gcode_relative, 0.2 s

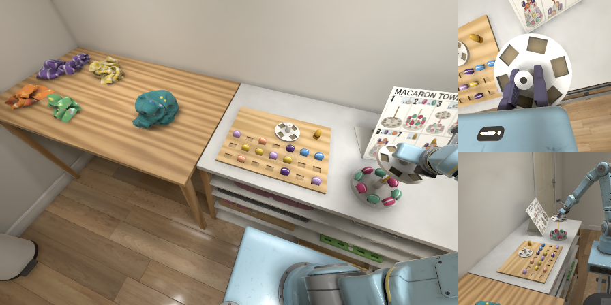R 492 -198 230, 62 -8 -78, -13 -99 0, 23. Base. Camera 8 209 712, 54 20 -82, 34 -94 0

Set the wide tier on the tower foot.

G91 G1 X10.1 Y-17.4 Z-0.8 A0.0 B0.0 C0.0 S0.0
